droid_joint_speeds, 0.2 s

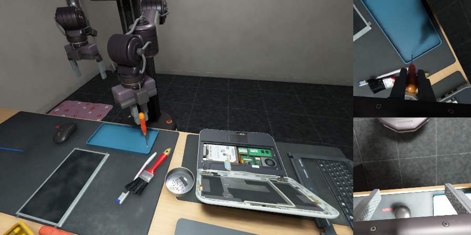R joints 14 -7 -38 91 10 -107 28, 443 33 925, 0 0 -100, 0 100 0, 110. L joints 43 10 9 44 -27 -87 66, 639 332 890, 0 0 -100, -80 60 0, 17. Torso joints 836. Camera 1023 550 1227, -75 -20 -63, -23 97 -4

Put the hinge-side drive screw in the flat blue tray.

[0.00, 0.00, 0.00, 0.00, 0.00, 0.00, 0.00, 0.00, 0.04, 0.02, -0.02, -0.08, 0.02, 0.04, -0.02, 1.00, 0.000]
